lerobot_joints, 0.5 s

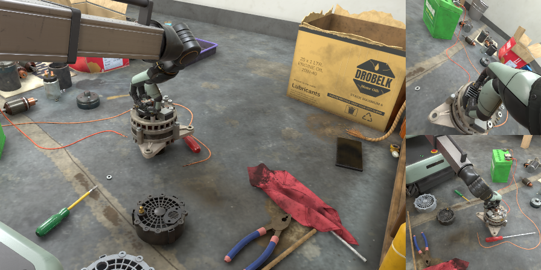R joints 5 72 170 183 39 -74 -97, 767 46 153, 0 0 -100, 16 99 0, 12, tips 18 28 107, 18 64 108, 6 45 62, -10 43 56. Torso joints 73. Camera 122 -484 616, 74 40 -55, 50 -86 4
{"j1.pos": 5.2, "j2.pos": 72.4, "j3.pos": 169.7, "j4.pos": 183.2, "j5.pos": 38.6, "j6.pos": -73.6, "j7.pos": -97.5, "grip.pos": 13, "thumb_x.pos": 17.8, "thumb_y.pos": 27.8, "thumb_z.pos": 107.2, "index_x.pos": 17.5, "index_y.pos": 64.1, "index_z.pos": 108.2, "middle_x.pos": 6.2, "middle_y.pos": 45.5, "middle_z.pos": 62.5, "ring_x.pos": -9.9, "ring_y.pos": 43.0, "ring_z.pos": 55.6, "t1.pos": 73.5}

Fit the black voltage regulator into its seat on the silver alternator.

{"j1.pos": 5.5, "j2.pos": 73.5, "j3.pos": 162.7, "j4.pos": 176.1, "j5.pos": 39.6, "j6.pos": -73.0, "j7.pos": -98.6, "grip.pos": 18, "thumb_x.pos": 17.7, "thumb_y.pos": 23.7, "thumb_z.pos": 107.1, "index_x.pos": 17.5, "index_y.pos": 68.2, "index_z.pos": 108.0, "middle_x.pos": 6.2, "middle_y.pos": 45.5, "middle_z.pos": 62.4, "ring_x.pos": -9.8, "ring_y.pos": 43.1, "ring_z.pos": 55.5, "t1.pos": 73.9}
